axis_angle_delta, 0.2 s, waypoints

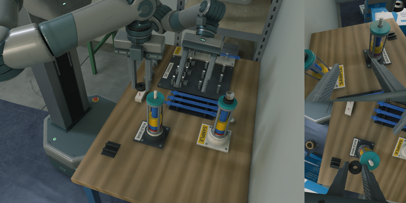R 607 -265 246, 0 0 -100, 95 31 0, 31. L 715 -122 184, 10 -69 -72, -99 -14 0, 78. Camera 939 -780 787, -35 61 -71, 87 50 1

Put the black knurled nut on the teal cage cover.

right position: 1.7 0.9 -0.1; gripper: 2.5
left position: 0.0 0.0 0.0
